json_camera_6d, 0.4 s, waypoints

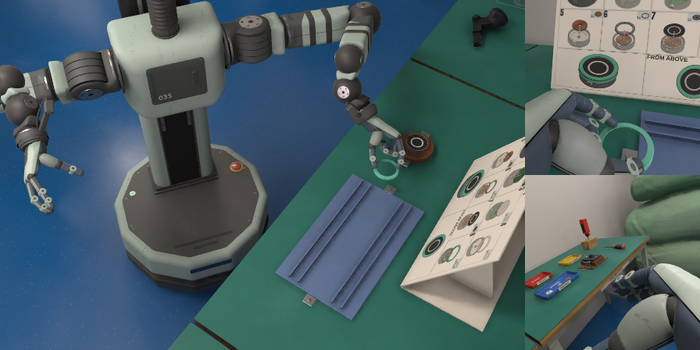R -405 29 1349, 80 59 10, -44 69 -58, 81, tips 13 -10 103, 18 89 104, 3 90 105, -11 90 102. L 295 -26 1570, -3 100 7, -100 -3 2, 27, tips 13 -14 104, 12 -69 106, 6 -37 54, -8 -35 49. Base. Camera 2089, -1 -60 -80
{"right": {"position": [-0.405, 0.029, 1.349], "rotation": [0.415, -0.414, -0.810, -0.438, 0.689, -0.577], "gripper": 0.081, "thumb": [0.013, -0.010, 0.103], "index": [0.018, 0.089, 0.104], "middle": [0.003, 0.090, 0.105], "ring": [-0.011, 0.090, 0.102]}, "left": {"position": [0.295, -0.026, 1.570], "rotation": [-0.021, 0.074, -0.997, -0.999, -0.027, 0.019], "gripper": 0.027, "thumb": [0.013, -0.014, 0.104], "index": [0.012, -0.069, 0.106], "middle": [0.006, -0.037, 0.054], "ring": [-0.008, -0.035, 0.049]}, "base": [0.000, 0.000, 0.000]}

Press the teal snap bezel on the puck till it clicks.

{"right": {"position": [-0.405, 0.028, 1.349], "rotation": [0.415, -0.415, -0.810, -0.438, 0.689, -0.578], "gripper": 0.081, "thumb": [0.013, -0.010, 0.103], "index": [0.018, 0.089, 0.104], "middle": [0.003, 0.090, 0.105], "ring": [-0.011, 0.090, 0.102]}, "left": {"position": [0.358, -0.082, 1.616], "rotation": [0.068, 0.073, -0.995, -0.994, 0.092, -0.061], "gripper": 0.012, "thumb": [0.012, -0.021, 0.104], "index": [0.013, -0.062, 0.105], "middle": [0.006, -0.037, 0.054], "ring": [-0.008, -0.035, 0.049]}, "base": [0.000, 0.000, 0.000]}
